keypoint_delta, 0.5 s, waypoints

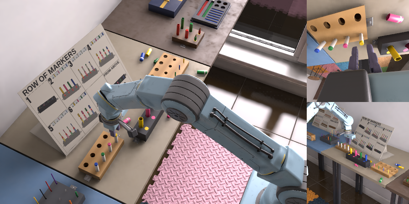R -134 1105 723, -1 100 0, 44 0 90, 20. Base. Camera 1207, 0 79 61, 100 0 0

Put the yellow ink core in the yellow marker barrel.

R502524504500500501500500501
